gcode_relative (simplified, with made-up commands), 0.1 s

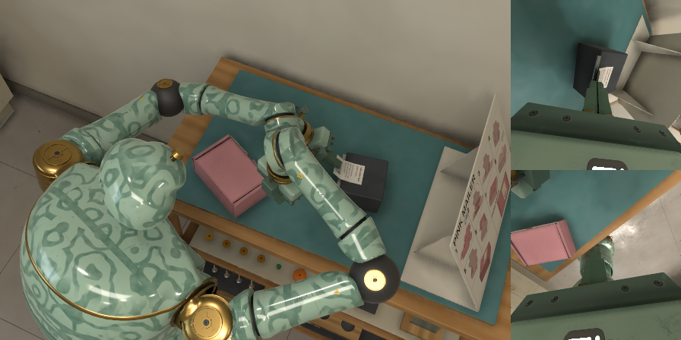R 422 -135 213, 0 0 -100, -10 -99 0, 0. L 628 -138 113, 37 -61 -70, 34 -61 71, 0. Base. Camera -36 -482 1358, 36 33 -87, 69 -72 1

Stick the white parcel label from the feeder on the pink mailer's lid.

T2 G91 G1 X-1.8 Y1.3 Z12.5 A0.0 B0.0 C0.0 S0.0
